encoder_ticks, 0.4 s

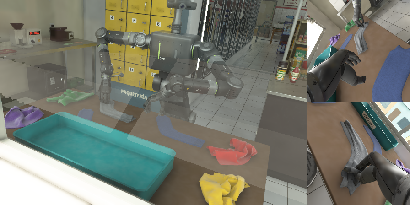R joints 18 90 -64 128 27 -19 41, 286 -311 818, 2 2 -100, 84 54 3, 2, tips 15 34 124, 21 50 126, 4 51 125, -12 47 121, -28 49 109. L joints 59 45 -68 106 90 -62 -37, 398 92 903, 0 -3 -100, -4 100 -3, 50, tips 15 -14 124, 21 -79 126, 4 -79 125, -13 -80 122, -28 -82 109. Torso joints 326. Base. Camera 1517 612 1463, -84 -40 -38, -46 88 9
2256,3076,1322,3501,2356,1827,2517,2,15,34,124,21,50,126,4,51,125,-12,47,121,-28,49,109,2715,2564,1273,3258,3074,1347,1627,50,15,-14,124,21,-79,126,4,-79,125,-13,-80,122,-28,-82,109,326,0,0,2048

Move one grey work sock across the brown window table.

2259,3077,1327,3505,2384,1817,2488,0,20,72,106,18,28,115,5,40,120,-12,47,121,-28,49,109,2715,2564,1273,3258,3074,1347,1627,50,15,-14,124,21,-79,126,4,-79,126,-13,-80,122,-27,-81,109,326,0,0,2048
